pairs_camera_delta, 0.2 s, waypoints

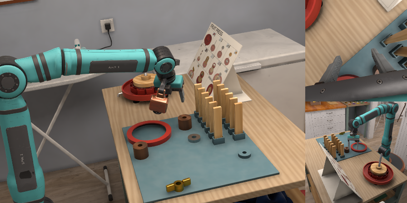R 85 -13 1666, 22 63 74, 95 4 -32, 70. Base. Camera 820, -11 -90 -43

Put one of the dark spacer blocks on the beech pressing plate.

position x=+35 y=+52 z=-72 rotation rx=+1.3 ry=+13.7 rz=+6.7 grip=+2 | base forward=+0 left=+0 turn_left=-0.1
